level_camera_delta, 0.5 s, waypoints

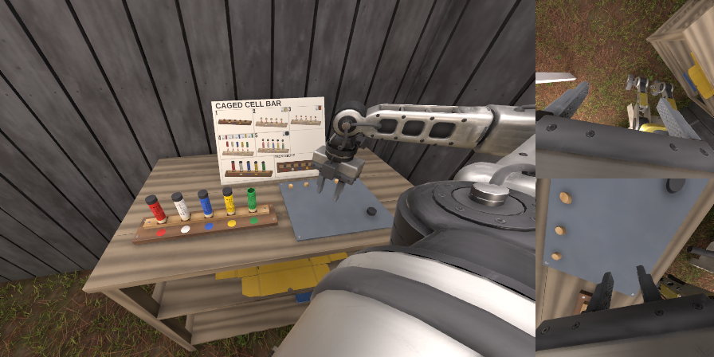R 168 342 368, -1 100 0, 73 1 -69, 38. L -447 117 -99, 0 100 0, 72 0 69, 110. Base. Head -44 38. Camera 436, 0 62 78, 100 0 0

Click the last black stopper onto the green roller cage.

R655545504500509499500 L500500500 B500500500 E501500
